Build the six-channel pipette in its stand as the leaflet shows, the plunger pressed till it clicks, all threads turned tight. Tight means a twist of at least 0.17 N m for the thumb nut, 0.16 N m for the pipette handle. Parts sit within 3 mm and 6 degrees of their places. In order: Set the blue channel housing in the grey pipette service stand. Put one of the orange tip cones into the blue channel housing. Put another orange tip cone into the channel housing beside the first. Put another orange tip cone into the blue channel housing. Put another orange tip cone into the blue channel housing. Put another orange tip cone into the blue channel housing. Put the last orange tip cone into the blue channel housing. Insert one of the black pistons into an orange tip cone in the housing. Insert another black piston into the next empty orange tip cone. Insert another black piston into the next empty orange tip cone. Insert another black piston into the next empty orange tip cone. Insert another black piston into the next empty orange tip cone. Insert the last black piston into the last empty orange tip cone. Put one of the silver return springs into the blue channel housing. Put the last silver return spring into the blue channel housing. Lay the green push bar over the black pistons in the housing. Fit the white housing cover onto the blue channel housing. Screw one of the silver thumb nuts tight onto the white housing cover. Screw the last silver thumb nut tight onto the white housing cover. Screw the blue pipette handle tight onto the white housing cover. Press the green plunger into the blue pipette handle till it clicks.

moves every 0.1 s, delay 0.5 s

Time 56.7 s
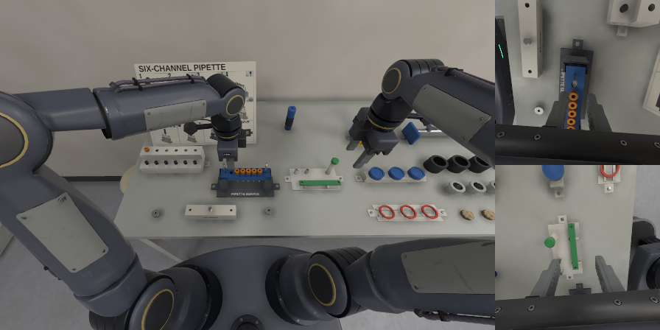C556 R576609332500600500501500400050e580533255 L489618336500600500500500600026e433538288 E494555

L445500518
L446499519
L446499518
L446500518
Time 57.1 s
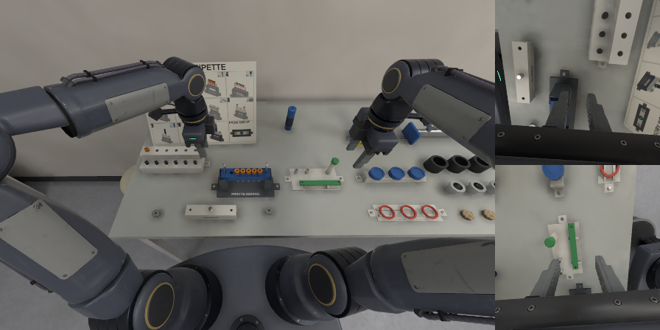C556 R576609332500600500501500400050e580533255 L467615344500600500500500600026e425538282 E494555

L445500518
L447501518
L452509516
L458522515
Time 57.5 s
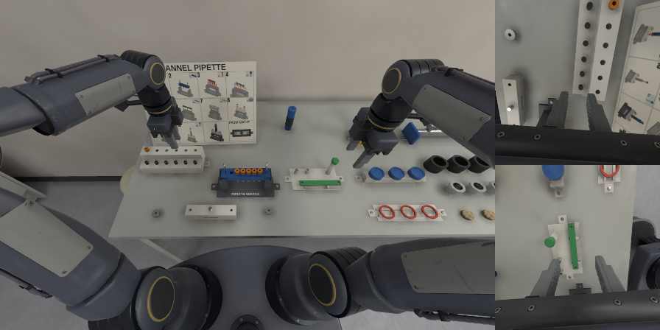C556 R576609332500600500501500400050e580533255 L445615352500600500500500600026e419539280 E494555

L471534510
L485543504e488515513
L494543501
L499533500
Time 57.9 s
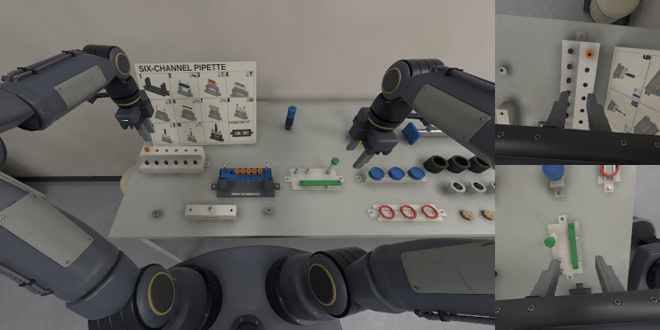C556 R576609332500600501501501400050e580533255 L422616360500600500500500600026e414543283 E494555

L500521499
L501510499
L501503499
hold
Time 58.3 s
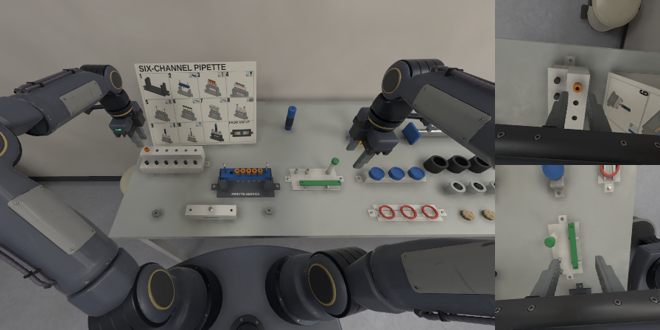C556 R576609332500600500501500400050e580533255 L412631364500600499500501600026e409549289 E494555

L500499499
L500499499500500500485
hold
hold
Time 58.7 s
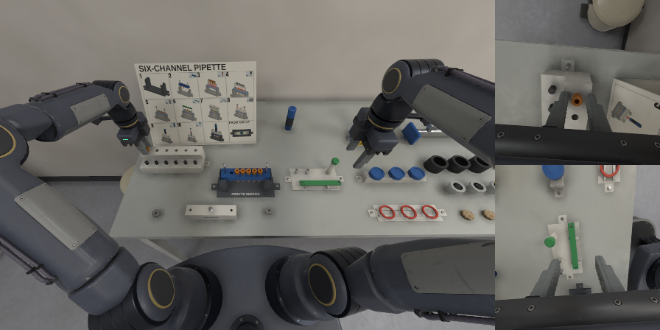C556 R576609332500600500501500400050e580533255 L411639364500600500500500600026e408552291 E494555

hold
hold
hold
L500486499
L500472499
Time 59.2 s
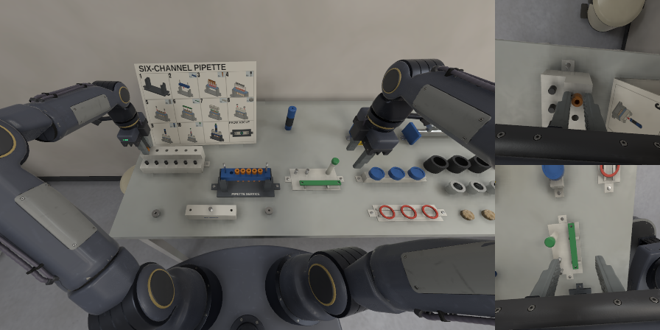C556 R576609332500600500501500400050e580533255 L411639364500600500500500600015e408552291 E494555

L501456500
L503450499
L516452493
L532460487
L544473482
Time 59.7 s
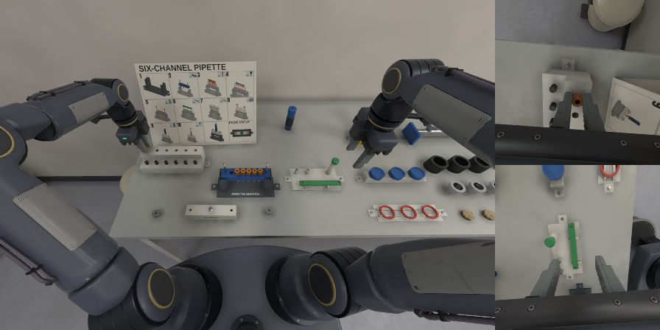C556 R576609332500600500501500400050e580533255 L411636364500600500500500600015e408551291 E494555

L551483480
L554488479
L554489479
L554489479
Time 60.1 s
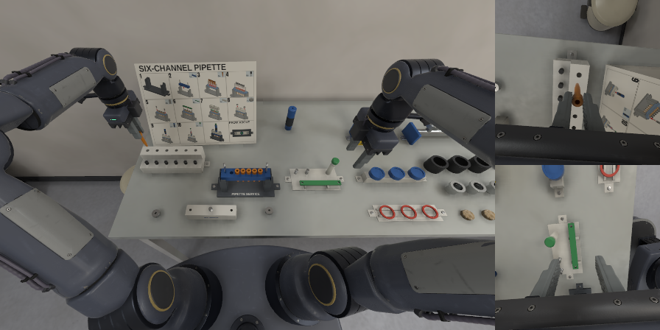C556 R576609332500600500501500400050e580533255 L416617362500600500500500600015e411546286 E494555

L554490479
L553489479
L554489478
L554489478
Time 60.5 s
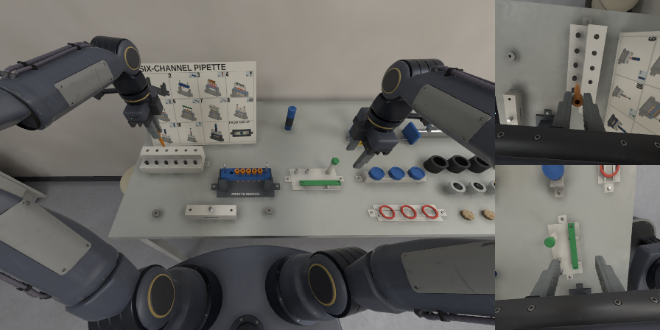C556 R576609332500600500501500400050e580533255 L434610355500600500500500600015e416540280 E494555

L553491479
L548493481
L543498483
L532506487
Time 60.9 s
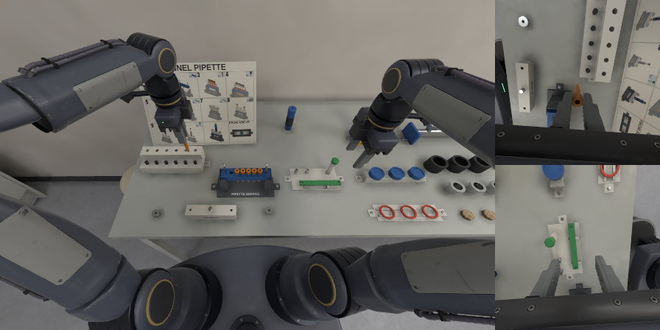C556 R576609332500600500501500400050e580533255 L459605346500600500500500600015e421537278 E494555

L522513491
L512519494
L506523496
L502523498
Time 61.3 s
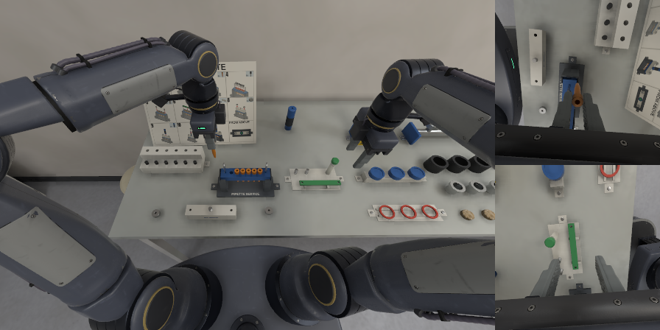C556 R576609332500600500501500400050e580533255 L480602338500600500500500600015e427536280 E494555

L500521499
L500512499
L499504499
hold
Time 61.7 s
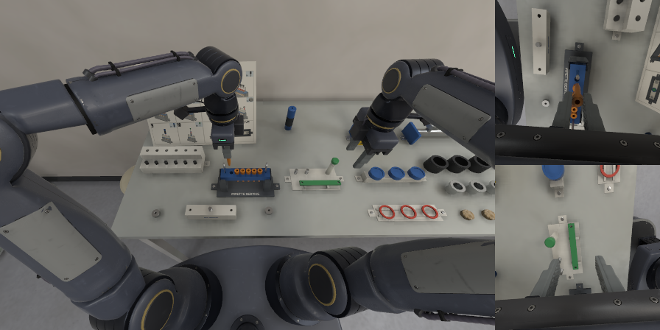C556 R576609332500600500501500400050e580533255 L489608334500600500500500600015e431536283 E494555

L499499499
hold
L500501499
L500503499
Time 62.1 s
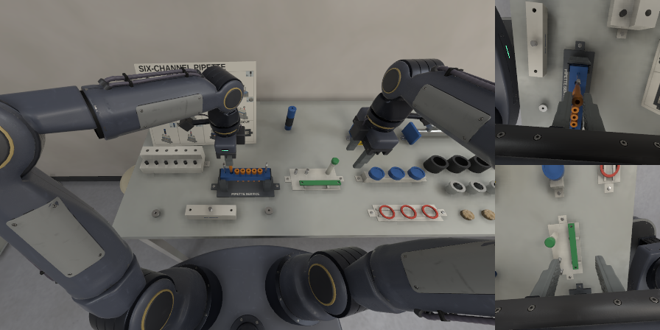C556 R576609332500600500501500400050e580533255 L490615334500600500500500600015e432537285 E494555

L499508499
L499513499
L499521499
L499526499
L500524499
L500519499e500505510
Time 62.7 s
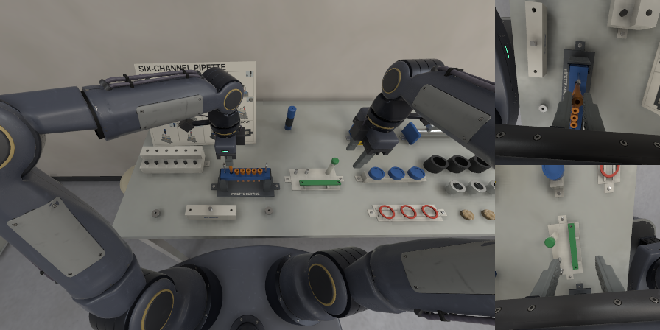C556 R576609332500600500501500400050e580533255 L490616334500600500500500600015e432537285 E494555

L499513499
L499507499
hold
L500500499
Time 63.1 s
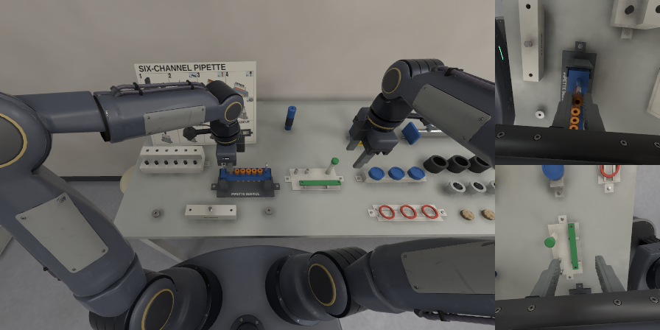C556 R576609332500600500501500400050e580533255 L489624334500600500500500600015e432539288 E494555

hold
hold
L500500499500500500511
hold
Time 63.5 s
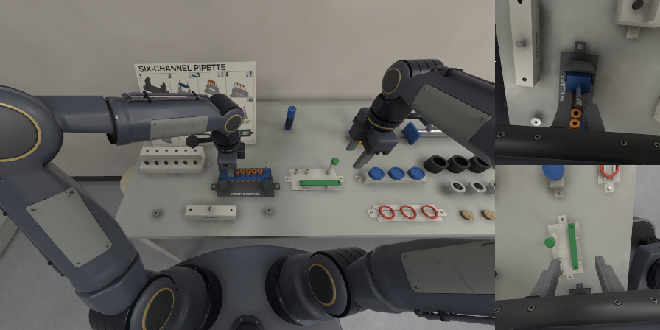C556 R576609332500600500501500400050e580533255 L489630334500600500500500600015e432540291 E494555

hold
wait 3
L499493499
L499482499
L495470502500500500491
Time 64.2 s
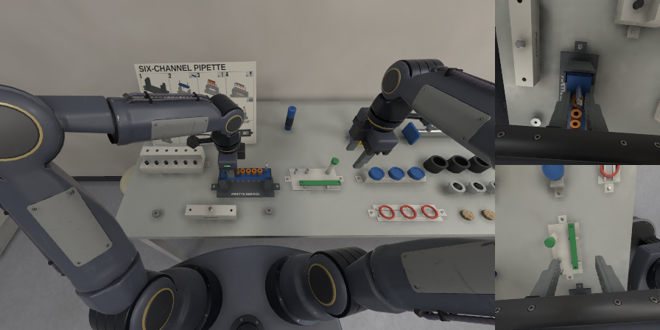C556 R576609332500600500501500400050e580533255 L490631334500600500500500600026e433540291 E494555

L486462507
L474467514
L462481521
L454493526
L452499526
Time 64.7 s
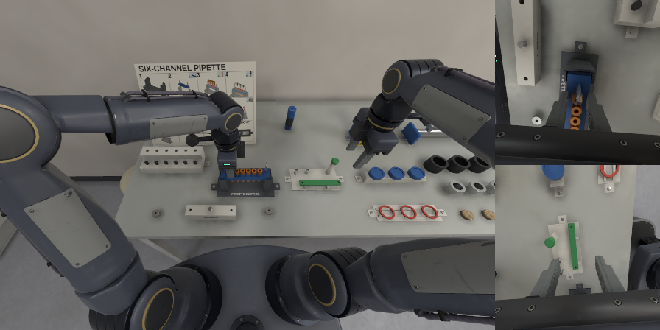C556 R576609332500600500501500400050e580533255 L489628334500600500500500600026e432540290 E494555

L454505525
L458515522
L467528518
L479539511
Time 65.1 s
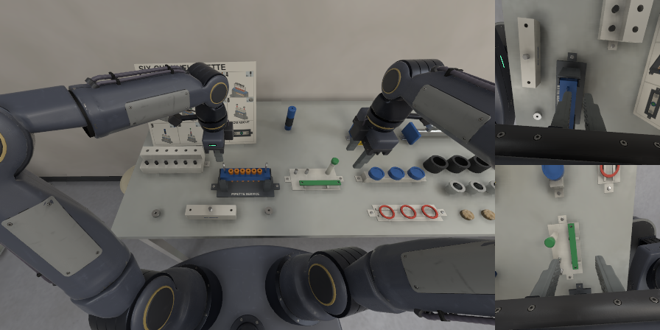C556 R576609332500600500501500400050e580533255 L482616339500600500500500600017e428538285 E494555

L490545504
L497545501
L500541499
L500532499
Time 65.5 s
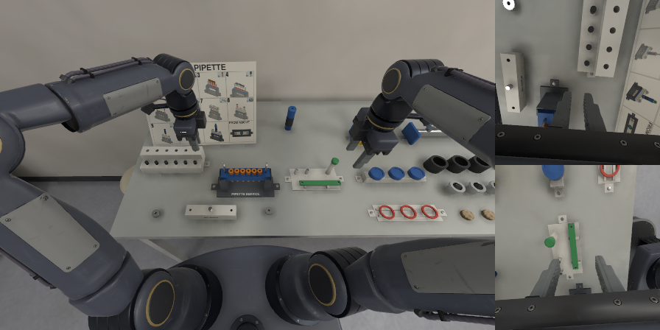C556 R576609332500600500501500400050e580533255 L461618351500600499500501600017e422540286 E494555

L500520499
L500509499
L500504499
hold
